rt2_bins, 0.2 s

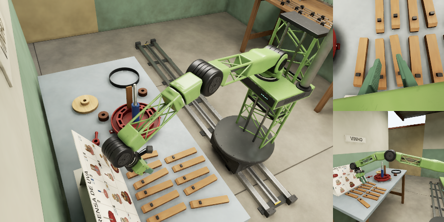R 1003 290 858, -54 -4 -84, -16 99 6, 39. Base. Camera 1268 845 1819, -37 -61 -70, -89 45 7

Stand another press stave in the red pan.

0 121 143 120 116 138 118 160 128 128 128
